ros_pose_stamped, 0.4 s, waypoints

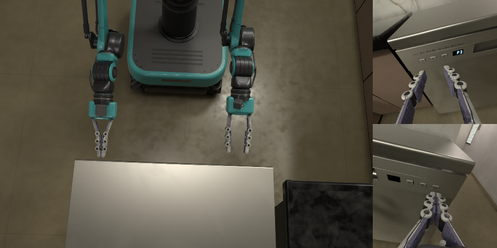R 803 -234 765, 93 0 -38, 0 -100 0, 0. L 771 203 776, 90 0 -43, 0 -100 0, 43. Camera 1223 -12 2239, -34 3 -94, -3 100 4
right_pose: {position: {x: 0.8032, y: -0.2345, z: 0.7654}, orientation: {x: 0.830, y: -0.001, z: 0.558, w: 0.000}}
right_gripper: {position: 0.0000}
left_pose: {position: {x: 0.7709, y: 0.2029, z: 0.7756}, orientation: {x: -0.846, y: 0.000, z: -0.533, w: 0.001}}
left_gripper: {position: 0.0429}

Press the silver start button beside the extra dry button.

right_pose: {position: {x: 0.8326, y: -0.2340, z: 0.7603}, orientation: {x: 0.830, y: -0.001, z: 0.558, w: 0.000}}
right_gripper: {position: 0.0011}
left_pose: {position: {x: 0.6994, y: 0.2027, z: 0.8192}, orientation: {x: -0.874, y: 0.000, z: -0.486, w: 0.002}}
left_gripper: {position: 0.0959}
